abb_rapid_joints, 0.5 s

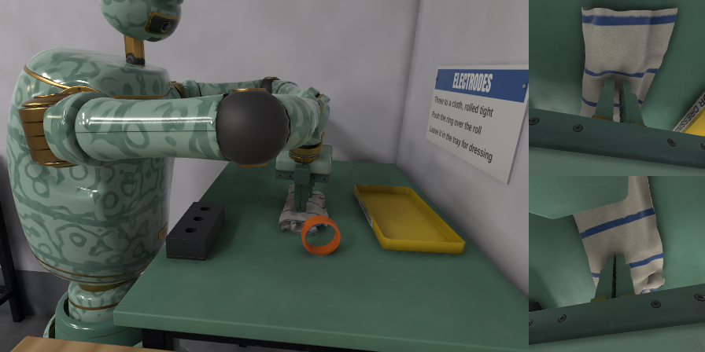R joints 111 24 -95 103 123 -90 22, 489 -26 892, 1 18 -98, 99 -11 -1, 2. L joints 110 28 -95 102 126 -93 4, 505 60 892, -1 -17 -99, 99 -11 0, 9. Torso joints 208. Base. Camera 446 -752 1184, -5 95 -30, 100 6 3
T_ROB_R: MoveAbsJ [110.8,23.6,-95.4,103.4,123.1,-90.1,22.0], vmax, fine, tool0;
T_ROB_R: g_MoveTo 1.8;
T_ROB_L: MoveAbsJ [110.1,27.9,-94.9,101.6,126.0,-93.1,4.3], vmax, fine, tool0;
T_ROB_L: g_MoveTo 9.0;
Set_torso [207.6];
Set_base [0.0,0.0,0.0];

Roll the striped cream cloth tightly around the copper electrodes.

T_ROB_R: MoveAbsJ [114.5,23.5,-94.3,103.0,127.8,-92.7,22.6], vmax, fine, tool0;
T_ROB_R: g_MoveTo 44.9;
T_ROB_L: MoveAbsJ [113.5,27.9,-93.7,100.9,130.6,-95.6,4.8], vmax, fine, tool0;
T_ROB_L: g_MoveTo 44.6;
Set_base [0.1,0.0,0.0];
